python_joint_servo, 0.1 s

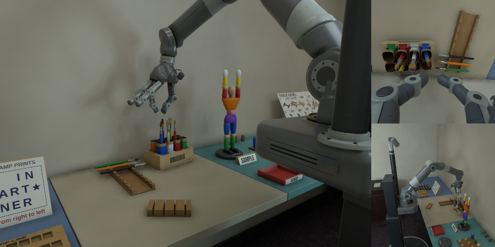R joints -3 37 17 82 -20 68 -106, 673 197 254, 2 17 -99, -24 96 16, 16, tips 0 -21 176, 30 123 158, 0 18 178, -30 120 161. Torso joints 746. Base. Camera -312 593 403, 87 -45 -20, -46 -89 0
arm.servo_j([-0.046, 0.652, 0.292, 1.434, -0.344, 1.183, -1.856])
arm.gripper.move(0.016)
arm.move_thumb(0.000, -0.021, 0.176)
arm.move_index(0.030, 0.123, 0.158)
arm.move_middle(0.000, 0.018, 0.178)
arm.move_ring(-0.030, 0.120, 0.161)
torso.move(0.746)
base.move(0.000, 0.000, 0.000)

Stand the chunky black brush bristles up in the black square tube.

arm.servo_j([-0.123, 0.647, 0.237, 1.472, -0.275, 1.097, -1.535])
arm.gripper.move(0.017)
arm.move_thumb(0.000, -0.022, 0.176)
arm.move_index(0.030, 0.125, 0.157)
arm.move_middle(0.000, 0.019, 0.178)
arm.move_ring(-0.030, 0.123, 0.158)
